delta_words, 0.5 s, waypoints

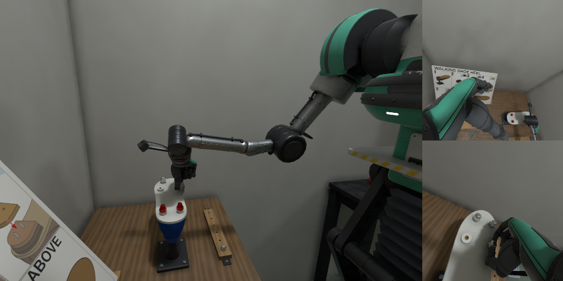R -100 326 639, -1 100 0, 4 0 100, 5, tips 18 33 106, 18 60 108, 7 45 63, -10 42 56, -22 42 51. L -38 -151 228, -13 68 72, 85 -29 43, 96, tips 15 12 123, 21 -106 124, 4 -106 125, -13 -107 122, -28 -104 102. Base. Camera 494, 1 24 97, 100 -2 0

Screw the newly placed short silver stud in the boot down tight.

R away 2 ccw 30 tipright 1 open 5t501497501i500504500m500500500r500499500l500500500 L right 1 away 1 B500500500
